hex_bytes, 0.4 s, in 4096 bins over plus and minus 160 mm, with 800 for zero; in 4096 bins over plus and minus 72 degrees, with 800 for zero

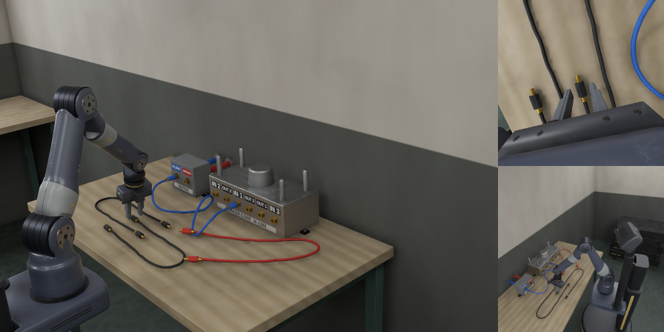R -448 906 1929, -16 97 21, 79 0 61, 33. Base. Camera 938, -2 36 93, 100 6 0

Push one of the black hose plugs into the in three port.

7CC8058BF800800800B27800800800
